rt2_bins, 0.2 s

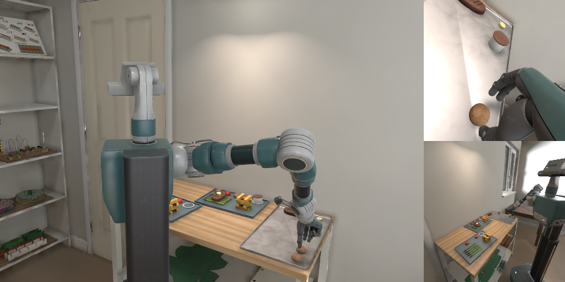R 66 -609 51, 1 4 -100, 59 -81 -2, 50, tips 14 14 125, 24 79 126, 6 79 125, -10 40 66, -21 39 60. Base. Camera -922 28 691, 95 -24 -22, -24 -97 3

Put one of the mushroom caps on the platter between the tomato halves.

0 128 131 126 128 128 128 124 128 128 128 128 128 128 128 128 128 128 128 128 128 128 128 128 128 128
